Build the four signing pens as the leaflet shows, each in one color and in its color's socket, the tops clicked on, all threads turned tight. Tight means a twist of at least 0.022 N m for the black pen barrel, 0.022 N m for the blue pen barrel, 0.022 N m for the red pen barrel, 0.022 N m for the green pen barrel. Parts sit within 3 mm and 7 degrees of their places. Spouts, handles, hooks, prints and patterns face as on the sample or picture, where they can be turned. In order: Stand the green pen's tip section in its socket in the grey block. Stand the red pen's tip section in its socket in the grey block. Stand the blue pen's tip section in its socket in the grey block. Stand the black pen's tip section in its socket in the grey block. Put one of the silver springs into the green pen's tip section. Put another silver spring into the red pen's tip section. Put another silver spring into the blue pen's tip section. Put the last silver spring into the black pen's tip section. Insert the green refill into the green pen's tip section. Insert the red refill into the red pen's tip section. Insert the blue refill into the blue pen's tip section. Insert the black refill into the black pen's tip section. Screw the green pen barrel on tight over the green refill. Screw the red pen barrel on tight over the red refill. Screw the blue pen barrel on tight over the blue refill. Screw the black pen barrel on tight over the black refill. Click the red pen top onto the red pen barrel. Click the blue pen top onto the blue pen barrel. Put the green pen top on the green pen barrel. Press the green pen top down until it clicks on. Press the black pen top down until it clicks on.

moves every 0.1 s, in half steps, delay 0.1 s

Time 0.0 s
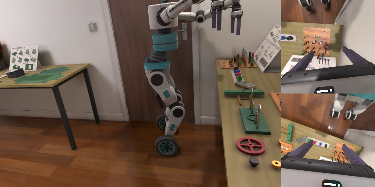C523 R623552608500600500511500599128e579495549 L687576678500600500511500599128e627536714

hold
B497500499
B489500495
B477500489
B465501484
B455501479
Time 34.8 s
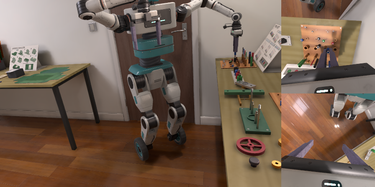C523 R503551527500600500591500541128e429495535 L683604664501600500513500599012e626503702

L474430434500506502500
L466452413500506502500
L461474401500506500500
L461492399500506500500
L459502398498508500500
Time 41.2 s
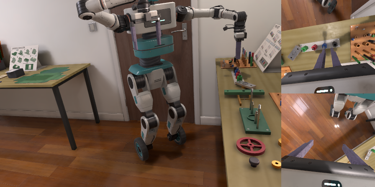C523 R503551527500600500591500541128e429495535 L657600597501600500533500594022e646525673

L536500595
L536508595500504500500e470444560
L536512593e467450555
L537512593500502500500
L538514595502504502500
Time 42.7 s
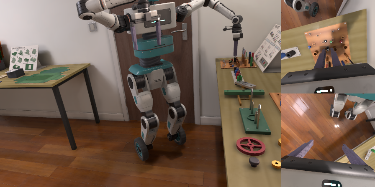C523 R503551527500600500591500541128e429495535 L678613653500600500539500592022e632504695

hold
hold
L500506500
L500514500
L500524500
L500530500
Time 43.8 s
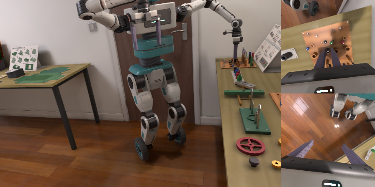C523 R503551527500600500591500541128e429495535 L678620653500600500539500592022e635507693

hold
hold
L500500500500500500478
hold
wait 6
L500484500
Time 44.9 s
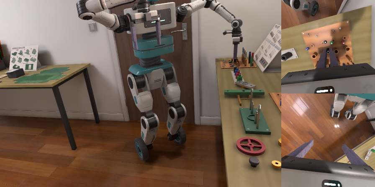C523 R503551527500600500591500541128e429495535 L678620653500600500539500592012e635507693

L500464500
L500436500
L497414494498498500500
L493404483
L486408466500496500500e481482516
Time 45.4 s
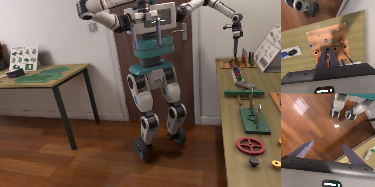C523 R503551527500600500591500541128e429495535 L678607653500600500539500592012e630501696

L477428443e498498500
L469452422500496502500
L463478409500496502500
L462496403500496500500
L461506401500496500500
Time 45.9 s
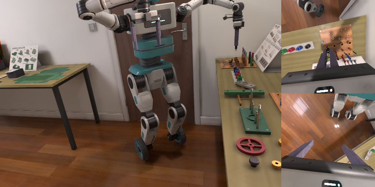C523 R503551527500600500591500541128e429495535 L670590633500600500535500594012e633503693

L461510401498496500500
L462516403498496500500
L463524409
L470548428500498500500
L481570453500496500500
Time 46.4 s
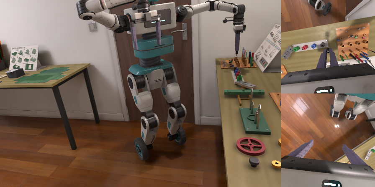C523 R503551527500600500591500541128e429495535 L660595607500600500532500595012e644520678

L492578477498498500500
L497570494
L500550500
L500530500
L500516500
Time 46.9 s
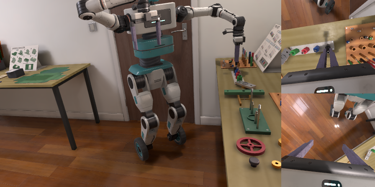C523 R503551527500600500591500541128e429495535 L658613603500600500531500595012e645526674

L500510500
hold
L500502502
hold
hold
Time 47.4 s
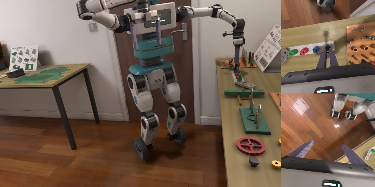C523 R503551527500600500591500541128e429495535 L658615603500600500531500595012e645527674

L500500500
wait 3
L498502498
hold
L498502500
L500504500
L500504500
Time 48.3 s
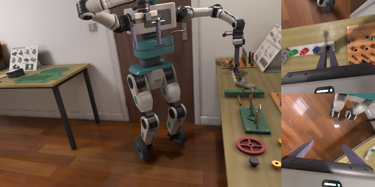C523 R503551527500600500591500541128e429495535 L658615603500600500531500595012e645527674

L500506500
L500508500
L500510500
L500510500
L500508500
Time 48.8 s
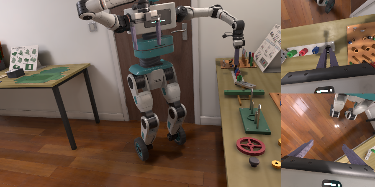C523 R503551527500600500591500541128e429495535 L658617603500600500531500595012e645528674

L500508500
L500510500
L500510500
L500510500
L500510500
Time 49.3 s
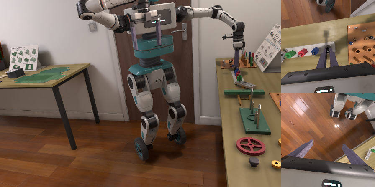C523 R503551527500600500591500541128e429495535 L658620603500600500531500595012e645529673

hold
L498502500
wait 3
L500500500500500500510
hold
hold
